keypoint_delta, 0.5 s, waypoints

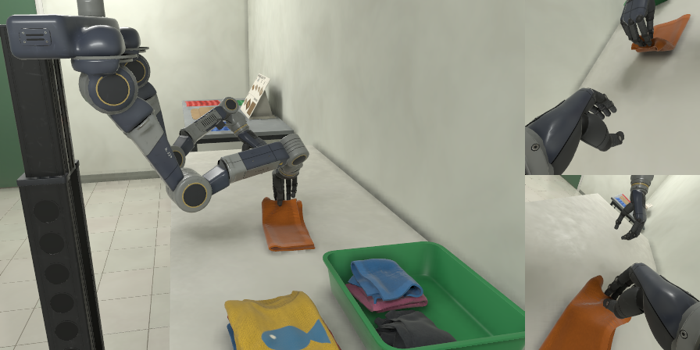R 46 498 1289, -1 99 12, -12 -12 99, 3, tips 17 35 125, 22 53 126, 4 52 126, -13 48 122, -28 49 110. L -33 474 1540, 0 100 0, -90 0 43, 40, tips 15 -20 124, 21 -75 126, 4 -75 125, -12 -74 122, -28 -77 109. Base. Camera 1377, 0 31 95, 100 1 0

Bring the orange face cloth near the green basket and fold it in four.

R512491414492491555493485544t501527489i498484493m500492496r500500500l500500500 L500500500t500500500i500500500m500500500r500500500l500500500 B500500500
